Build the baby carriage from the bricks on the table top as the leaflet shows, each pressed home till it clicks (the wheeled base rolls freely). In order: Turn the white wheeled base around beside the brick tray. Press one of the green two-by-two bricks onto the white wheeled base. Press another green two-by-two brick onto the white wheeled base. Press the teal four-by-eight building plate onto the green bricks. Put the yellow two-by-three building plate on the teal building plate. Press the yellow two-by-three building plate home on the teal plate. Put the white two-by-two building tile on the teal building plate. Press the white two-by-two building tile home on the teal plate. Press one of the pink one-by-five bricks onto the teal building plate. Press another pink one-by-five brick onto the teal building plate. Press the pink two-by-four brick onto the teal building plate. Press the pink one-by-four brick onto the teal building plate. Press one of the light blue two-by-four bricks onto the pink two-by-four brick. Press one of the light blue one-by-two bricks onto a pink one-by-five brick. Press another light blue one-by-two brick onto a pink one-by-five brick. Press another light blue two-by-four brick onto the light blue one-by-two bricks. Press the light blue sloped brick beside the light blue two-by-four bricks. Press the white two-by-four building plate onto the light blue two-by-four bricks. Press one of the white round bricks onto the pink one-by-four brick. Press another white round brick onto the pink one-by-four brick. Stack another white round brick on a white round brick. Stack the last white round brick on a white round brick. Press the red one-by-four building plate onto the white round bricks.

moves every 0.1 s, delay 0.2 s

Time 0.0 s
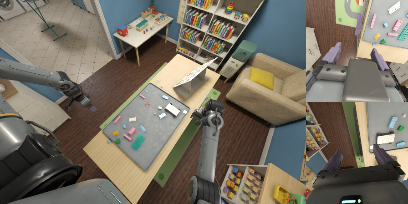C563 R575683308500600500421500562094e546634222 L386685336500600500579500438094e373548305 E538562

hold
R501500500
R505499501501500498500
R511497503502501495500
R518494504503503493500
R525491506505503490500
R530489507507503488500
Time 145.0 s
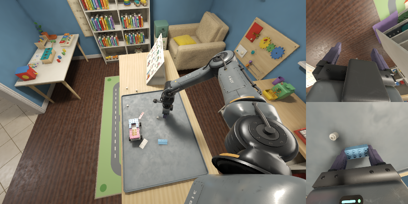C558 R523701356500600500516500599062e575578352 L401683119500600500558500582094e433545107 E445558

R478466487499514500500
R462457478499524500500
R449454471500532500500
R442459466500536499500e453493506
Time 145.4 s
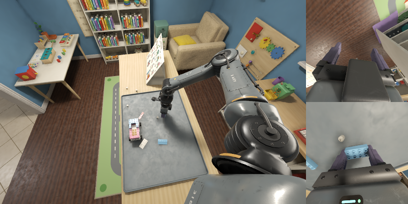C558 R516690352500600500532500595062e574575353 L401683119500600500558500582094e433545107 E445558

R440469465500538499500e444494504
R439481465500539500500
R441493465500539500500
R446499467499535500500
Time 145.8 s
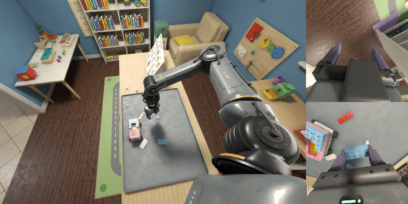C558 R491674337500600501577500564062e551573354 L401683119500600500558500582094e433545108 E445558

R454501473500529500500
R470504483500520500500
R485506491500510500500
R495505497500504501500
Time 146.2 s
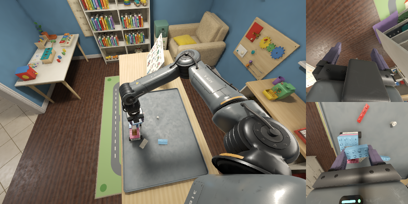C558 R469673324500600500598500520062e531578349 L401683119500600500558500582094e433545108 E445558

hold
hold
hold
hold
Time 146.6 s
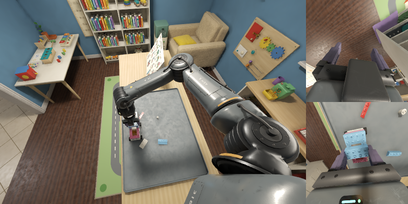C558 R466675323499600500599501514062e529579348 L401683119500600500558500582094e433545108 E445558

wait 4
R500501500
R500502501
R500502501
R500502500
R500503500
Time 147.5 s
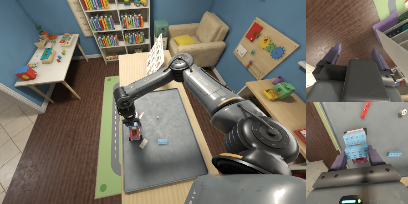C558 R466675323499600500599501514062e529579348 L401683119500600500558500582094e433545108 E445558

R500503500
R500504499500501499500
R501505499
hold
